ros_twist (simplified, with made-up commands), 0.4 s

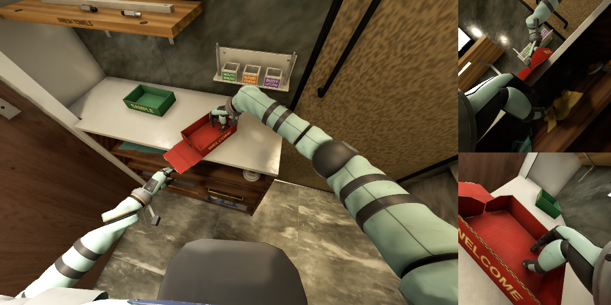R 597 88 815, -10 15 -98, 51 85 8, 11, tips 13 23 104, 13 57 106, 5 37 63. L 402 236 752, 59 -25 -77, -71 29 -64, 11, tips 12 -22 104, 13 -56 105, 5 -37 62. Base. Camera 174 6 1284, 54 4 -84, 6 -100 -1

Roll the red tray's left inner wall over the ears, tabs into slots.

right_twist: {linear: {x: 0.000, y: 0.000, z: 0.000}, angular: {x: 0.00, y: 0.00, z: 0.00}}
right_gripper: {position: 0.018}
right_thumb: {thumb_x: 0.000, thumb_y: 0.000, thumb_z: 0.000}
right_index: {index_x: 0.000, index_y: 0.000, index_z: 0.000}
right_middle: {middle_x: 0.000, middle_y: 0.000, middle_z: 0.000}
left_twist: {linear: {x: 0.036, y: -0.031, z: 0.093}, angular: {x: 0.00, y: 0.00, z: 0.00}}
left_gripper: {position: 0.012}
left_thumb: {thumb_x: 0.000, thumb_y: 0.000, thumb_z: 0.000}
left_index: {index_x: 0.000, index_y: 0.000, index_z: 0.000}
left_middle: {middle_x: 0.000, middle_y: 0.000, middle_z: 0.000}
cmd_vel: {linear: {x: 0.000, y: 0.000}, angular: {z: 0.000}}
